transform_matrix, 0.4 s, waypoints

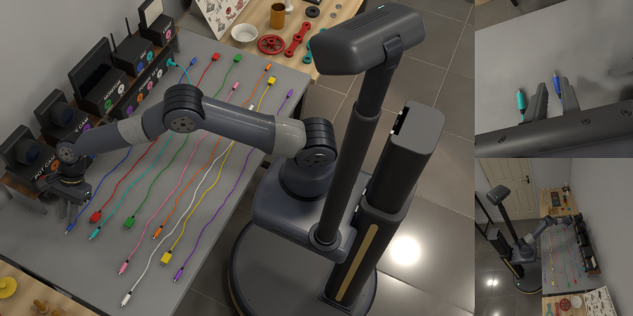R 608 425 56, -2 50 -87, 100 3 0, 21. Base. Camera -123 783 1320, 26 -50 -83, -88 -47 0
matrix: -0.029 0.999 -0.019 0.608 0.865 0.034 0.501 0.425 0.501 -0.002 -0.865 0.056; gripper: 0.021
base: 0.000 0.000 0.000

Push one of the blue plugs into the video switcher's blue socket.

matrix: -0.029 0.999 -0.019 0.609 0.865 0.034 0.501 0.426 0.501 -0.002 -0.865 0.015
